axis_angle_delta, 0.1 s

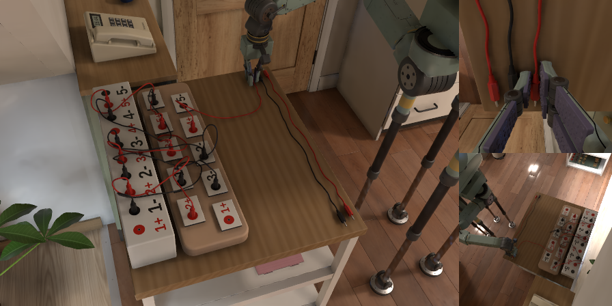R 604 -286 18, 0 -4 -100, 100 1 0, 11. Base. Camera 1041 749 920, -23 -62 -75, -95 30 4

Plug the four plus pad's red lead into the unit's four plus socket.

position: 0.2 0.6 1.5; rotation: 0.69 0.68 0.24 4.2; gripper: 0.0
